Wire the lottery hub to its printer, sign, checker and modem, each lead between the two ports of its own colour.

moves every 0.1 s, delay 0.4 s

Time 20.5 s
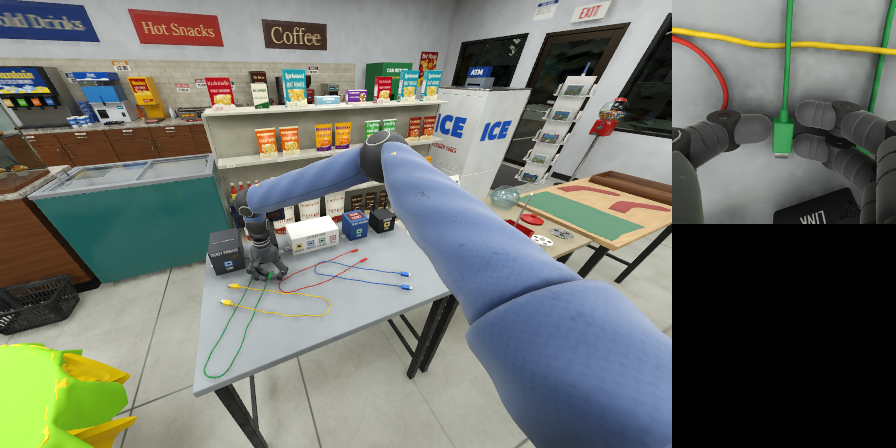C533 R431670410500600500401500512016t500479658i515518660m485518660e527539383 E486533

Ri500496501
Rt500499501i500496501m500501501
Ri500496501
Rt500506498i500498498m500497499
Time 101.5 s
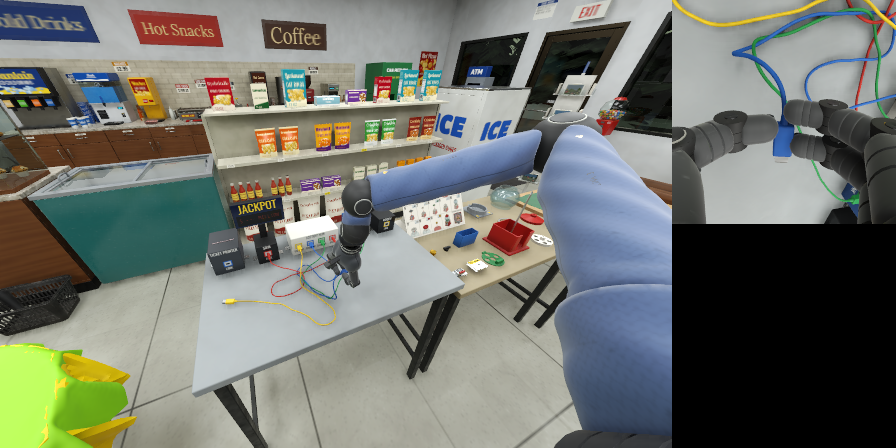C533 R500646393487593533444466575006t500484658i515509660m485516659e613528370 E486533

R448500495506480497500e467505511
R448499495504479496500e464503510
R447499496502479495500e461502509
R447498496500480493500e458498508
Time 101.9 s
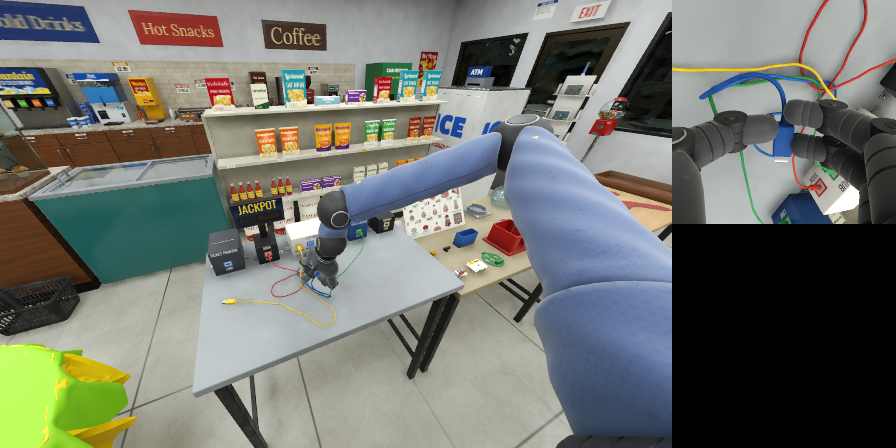C533 R475647391476588542423457547006t500484658i515509660m485516659e592530378 E486533

R448500496498481492500e455499507
R447498497496481491500e451498505
R449498497495481491500e449496502
R449498496494482490500e445496500
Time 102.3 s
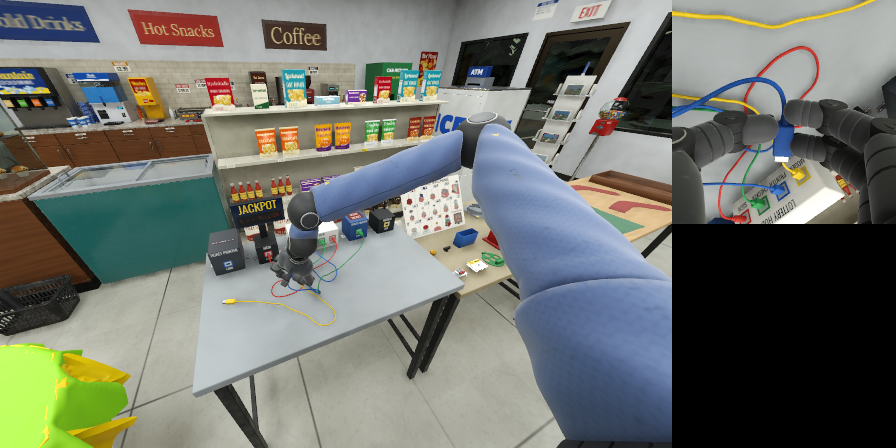C533 R452647389472589536409463520006t500484658i515509660m485516659e573529382 E486533

R449498497493483490500e439496497
R448499497492483489500
R448500499492484489500
R449505504492485490500
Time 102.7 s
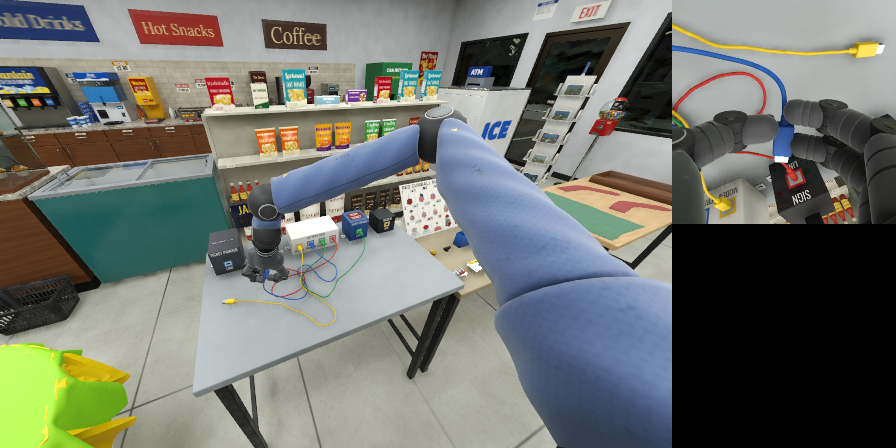C533 R430647388477595522403478495006t500484658i515509660m485516659e549527383 E486533

R454510510492486491500e430517486
R463517520493489492500
R473523528496491495500
R483521531498494497500
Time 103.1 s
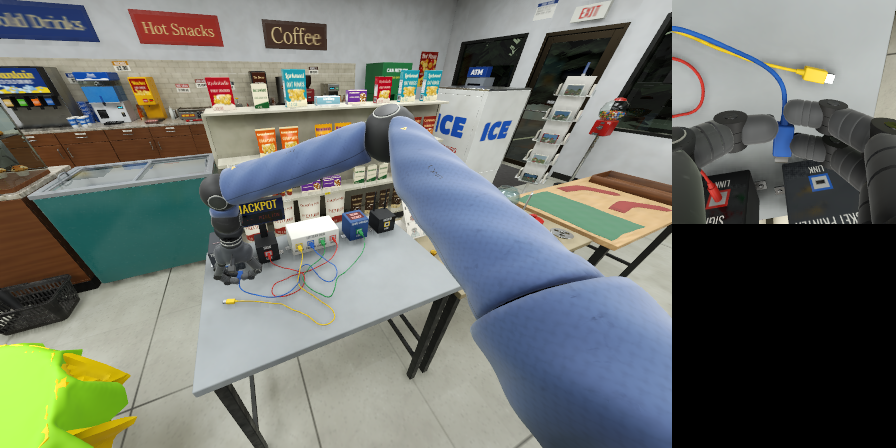C533 R411647387488599507404490475006t500484659i515509660m485516659e527526380 E486533

R488514528
R492508521
R495502514
R498499507
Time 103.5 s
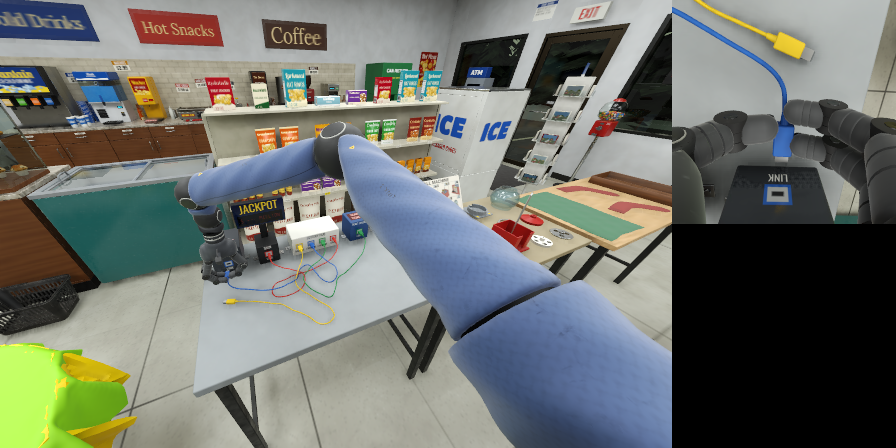C533 R397657398499600496409497460006t500484659i515509660m485516659e498535372 E486533

hold
hold
hold
hold
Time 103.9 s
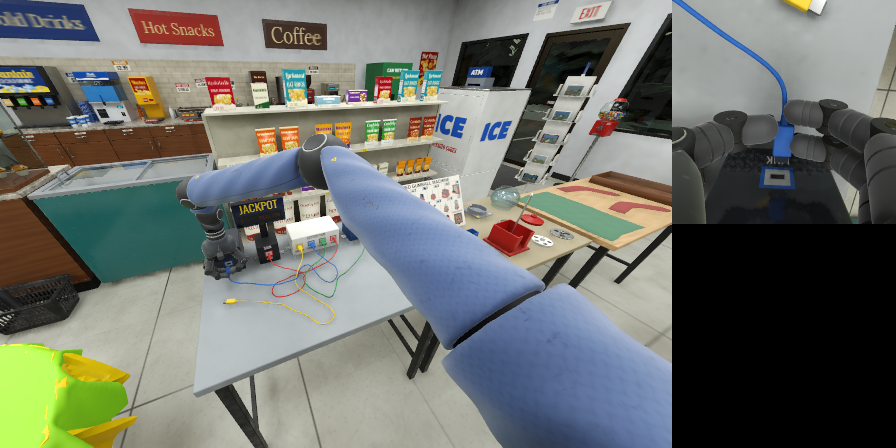C533 R394659405499600496409498460006t500484659i515509660m485516659e492538370 E486533

R500499499
R501500499
hold
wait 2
R498498504500500501500
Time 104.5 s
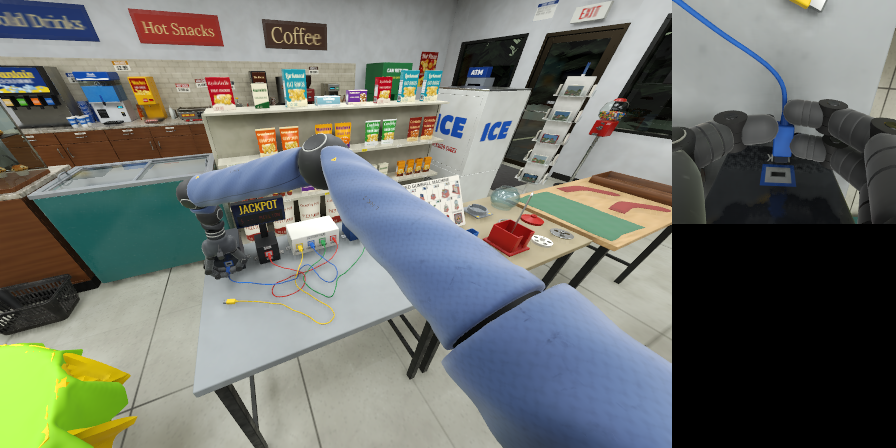C533 R394659406499600497409498460006t500484659i515509660m485516659e492539371 E486533

R497497508500501501500
R497498507500501501500
R497499503
R498498503
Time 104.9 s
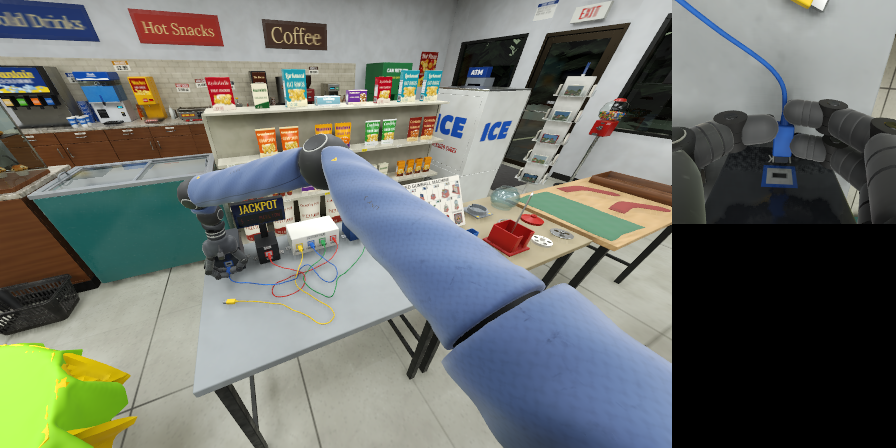C533 R394660406499600497409497460006t500484659i515509660m485516659e493539371 E486533

R498498504
R498498504
R497498506501500500500
R497498507
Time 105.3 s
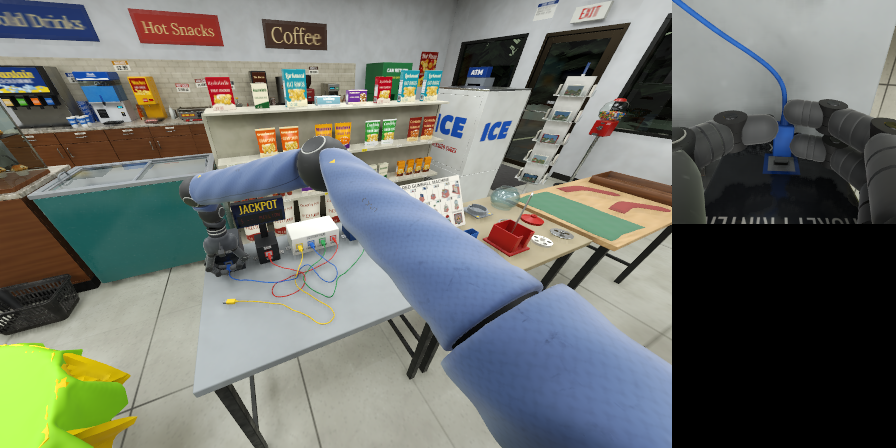C533 R393659409497600496408496460006t500484658i515509660m485516659e492540370 E486533

R497497508
R497497510
R497497511
R497498508
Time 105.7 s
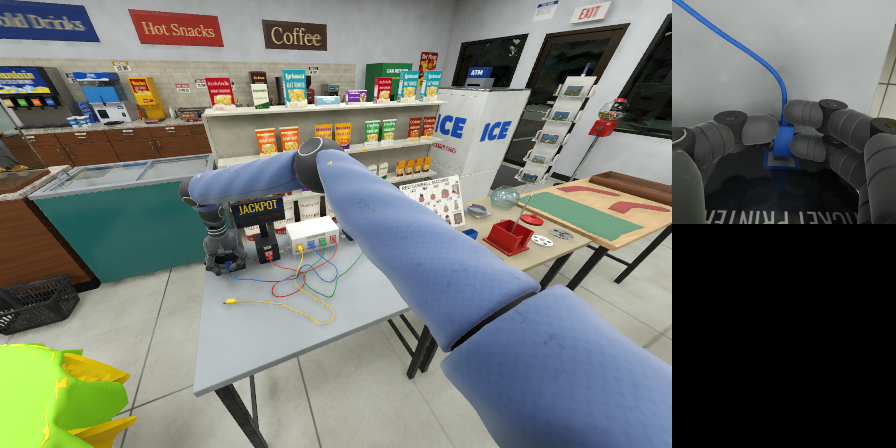C533 R392659410498600496408496460006t500484659i515509660m485516659e490540370 E486533

hold
R499498504
R500498501
hold
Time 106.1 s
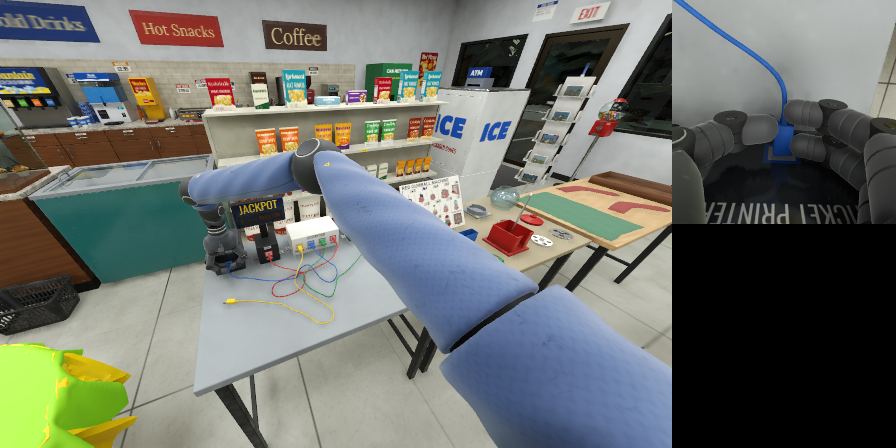C533 R392659412498600496408496460006t500484659i515509660m485516660e488541370 E486533

hold
R500498499
R501499497
hold
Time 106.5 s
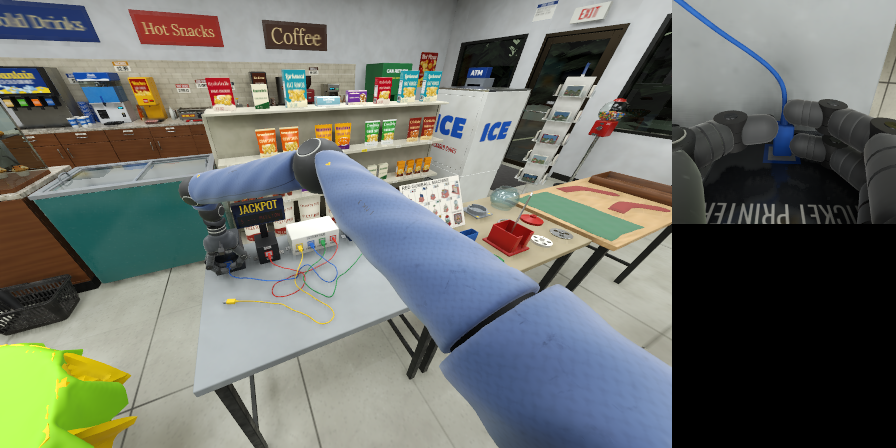C533 R392659411497600497408496460006t500484659i515509660m485516660e489541370 E486533

R501498497
hold
hold
R501498498t500523484i500481487m500480489
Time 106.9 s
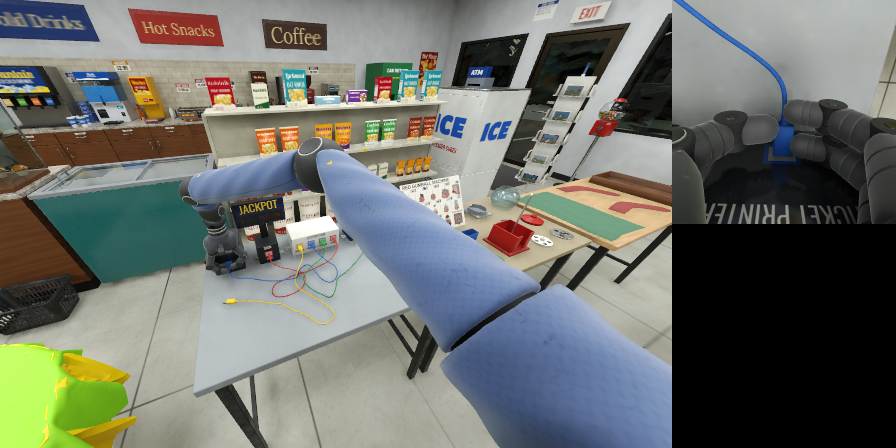C533 R392659411497600497408496460006t500484659i515509660m485516660e490540370 E486533

R500499499t500511493i500494494m500490495
Rt500497498i500509498m500503499
R501498498t500492500i500514500m500507500
R501495497t500490501i500515501m500507500
R501491496500499500500i500510501m500506500e498494498
R502484494501496501500t500497500i500503500m500502500
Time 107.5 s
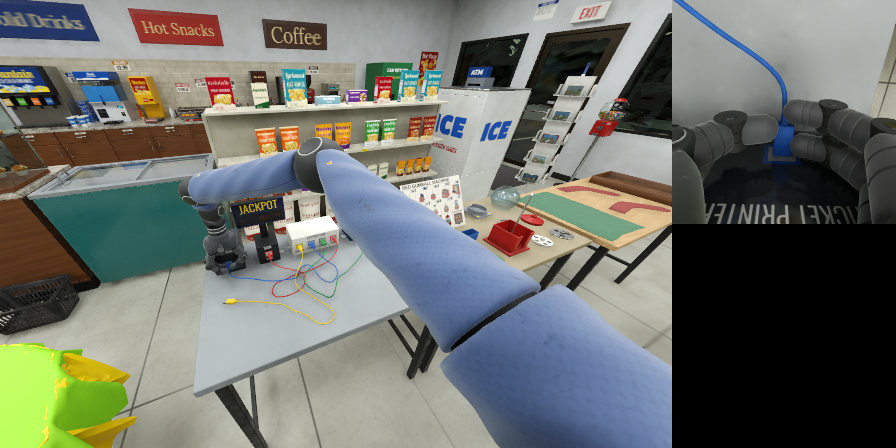C533 R392659411498600497408496460007t500484658i515510660m485517660e490540370 E486533

R504479490502493502500
R507476486504488503500t500501500i500499500
R509478482505482503500
R510482479506479503500
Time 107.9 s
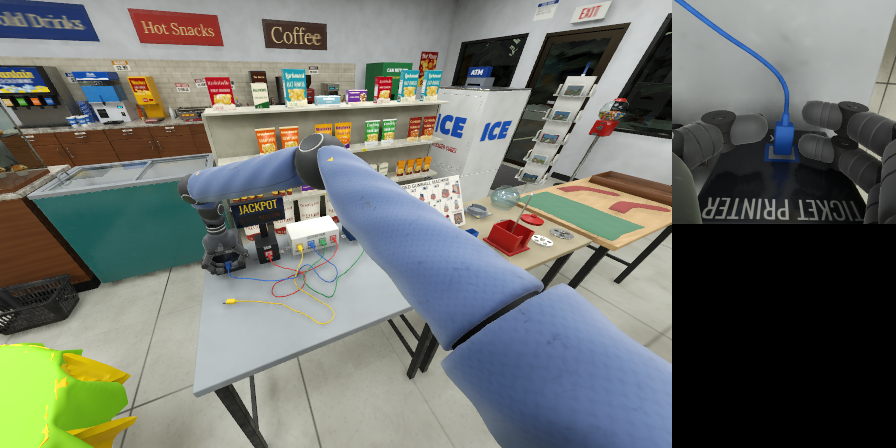C533 R392657410497600497409496459027t500474659i515524660m485524660e491538370 E486533

R511487475506477503500
R511493474505476502500e519481502
R511497474504476500500
R511502475503476498500
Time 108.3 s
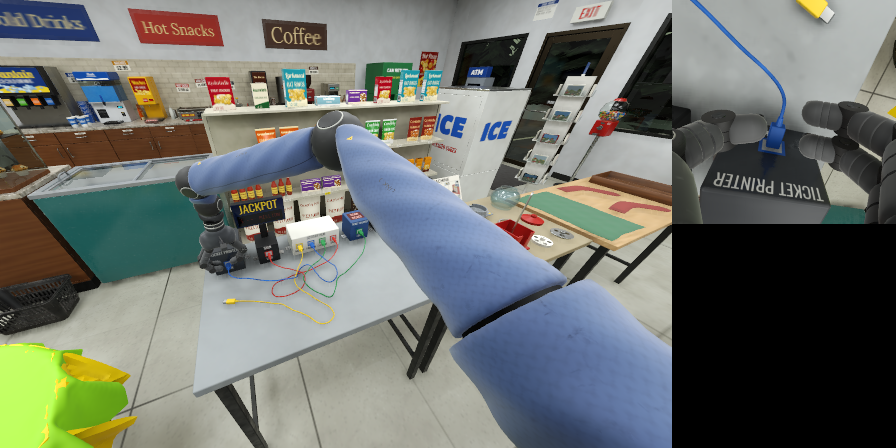C533 R396647403492600504422496437026t500475659i515523660m485524660e503525373 E486533

R511506476502476497500
R510512477500476496500
R509516480499477495500e489498496
R506520483498478494500
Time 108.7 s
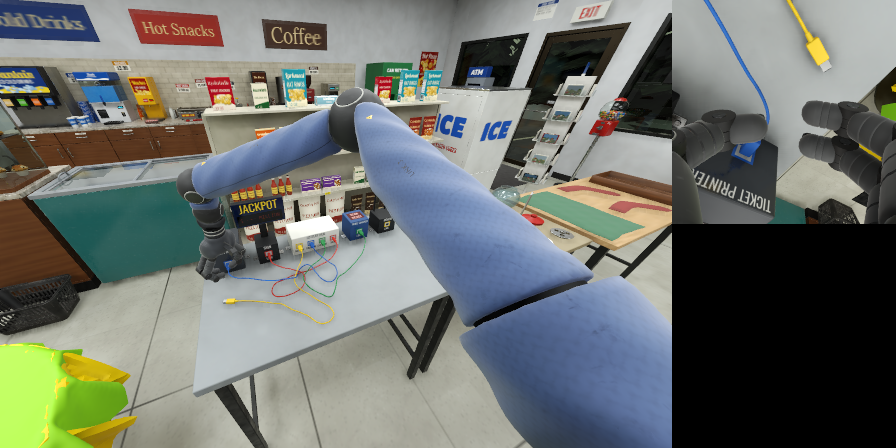C533 R401645392490599508450501413026t500475659i515523660m485524660e509517373 E486533

R504522487498480494500
R503522490497483495500
R503519493497487496500
R502514494498492497500
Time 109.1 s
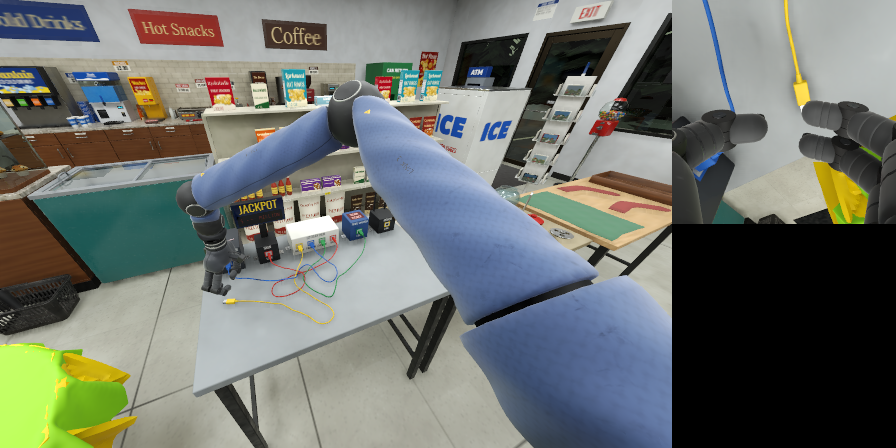C533 R405653384494600504483503401026t500475659i515523660m485524660e506515371 E486533

R501510496499496499500
R500505497500498500500
hold
hold
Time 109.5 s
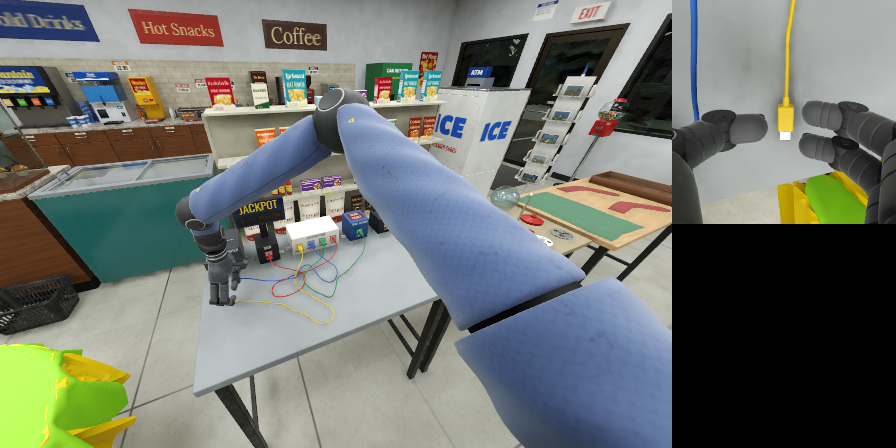C533 R407661381500600500503500400026t500475659i515523660m485524660e501519370 E486533

hold
R499502499t500503500i500498500m500497500
R499506500t500504498i500497499m500497499
R499509500t500502500i500498500m500498500
R499511500t500505497i500496498m500496498
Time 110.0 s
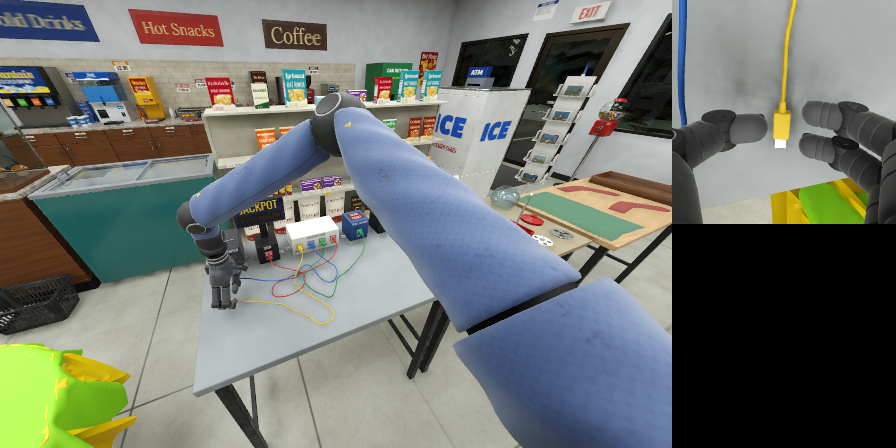C533 R407663380500600500505500400026t500475659i515523660m485524660e500520370 E486533

R500510499t500498501i500500501m500500501
R500507499t500504498i500496499m500496499
R500504499t500498501i500501501m500501501
R500502499t500499501
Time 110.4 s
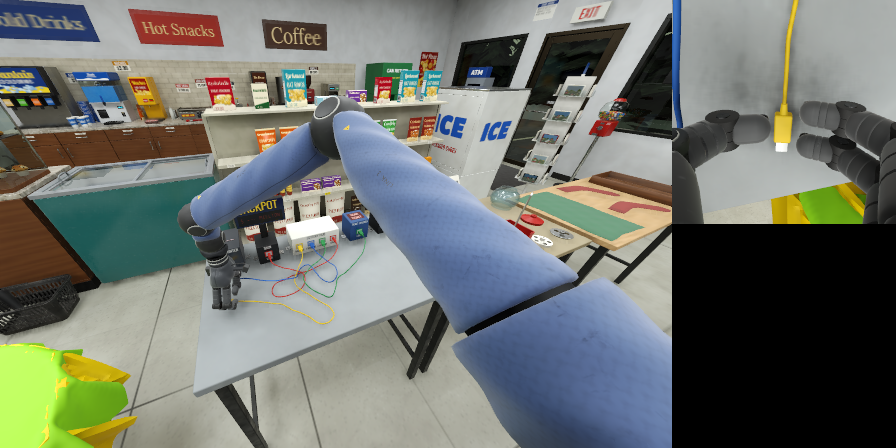C533 R406666381500600500505500400021t500478658i515521659m485521659e499523371 E486533

hold
hold
Rt500504500i500496500m500496500
Rt500505500
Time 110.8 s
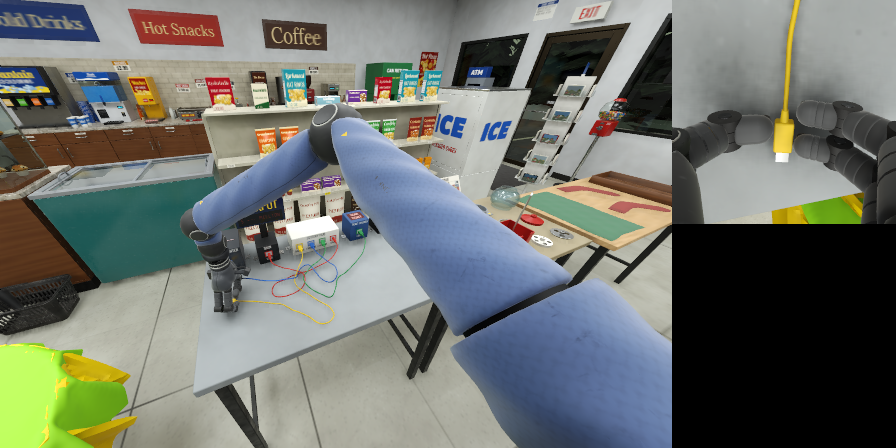C533 R407669381500600500505500400016t500480657i515519659m485519659e499525371 E486533

Ri500495500m500496500
Rt500500501i500496500m500499500
Rt500498500i500496500m500501500
Ri500495500
